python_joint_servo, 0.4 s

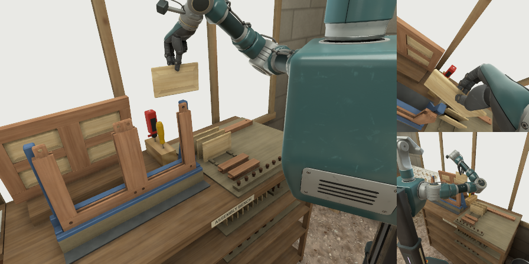R joints 81 54 -45 117 58 -113 64, 517 -239 446, 9 -1 -100, 92 -38 9, 3, tips 16 37 125, 23 56 125, 6 53 125, -10 43 56, -22 41 51. Torso joints 759. Base. Camera 69 388 567, 47 -77 -43, -87 -49 -8
arm.servo_j([1.422, 0.947, -0.791, 2.043, 1.004, -1.975, 1.120])
arm.gripper.move(0.003)
arm.move_thumb(0.016, 0.037, 0.125)
arm.move_index(0.023, 0.056, 0.125)
arm.move_middle(0.006, 0.053, 0.125)
arm.move_ring(-0.010, 0.043, 0.056)
arm.move_little(-0.022, 0.041, 0.051)
torso.move(0.759)
base.move(0.000, 0.000, 0.000)

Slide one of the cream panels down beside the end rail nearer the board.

arm.servo_j([1.593, 0.741, -1.042, 2.013, 1.028, -1.997, 1.363])
arm.gripper.move(0.000)
arm.move_thumb(0.016, 0.058, 0.117)
arm.move_index(0.022, 0.047, 0.122)
arm.move_middle(0.005, 0.042, 0.120)
arm.move_little(-0.021, 0.041, 0.051)
